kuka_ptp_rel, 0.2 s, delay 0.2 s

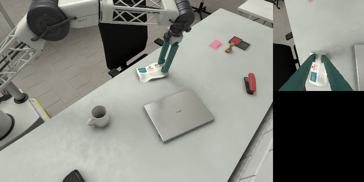R joints -59 48 51 15 78 -6, 533 998 811, -19 18 -96, 86 -44 -25, 36. Torso joints 185. Camera 943 306 1535, -41 45 -79, 70 71 4

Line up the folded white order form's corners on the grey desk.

PTP_REL {A1 -0.89, A2 -0.84, A3 0.63, A4 -2.41, A5 -0.88, A6 1.56}
GRIP(33.3)
